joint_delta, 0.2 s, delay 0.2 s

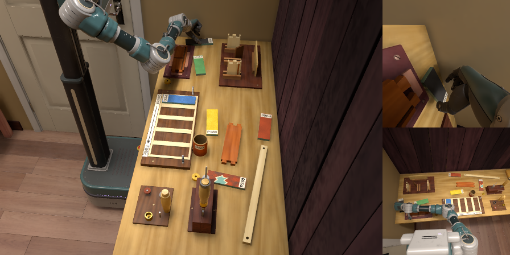R joints 47 -6 -86 77 21 -41 -19, 458 329 31, 60 12 -79, -17 99 2, 37, tips 15 11 124, 15 82 126, 6 43 74, -10 40 66, -21 39 60. Torso joints 824. Base. Camera 549 -1275 1094, -5 67 -74, 100 8 0

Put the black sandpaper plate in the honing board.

R490498496482492517498500t500500500i500500500m500500499r500500500l500500500
